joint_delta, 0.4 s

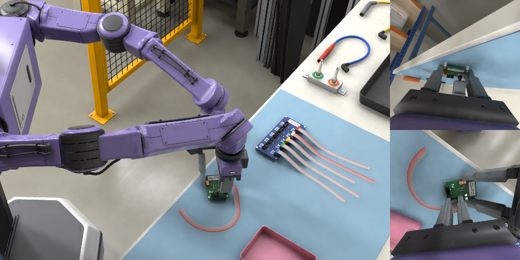R joints 112 16 49 49 -21 -97 44, 658 -204 40, 0 0 -100, -12 99 0, 16. L joints 95 -6 72 39 -20 -59 -40, 634 -164 22, 8 -70 -71, 99 12 0, 54. Torso joints 629. Camera 542 -1094 1195, 2 68 -73, 100 0 4

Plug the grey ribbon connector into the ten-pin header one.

R482504512501477513499484 L498496502491503494499490 T499
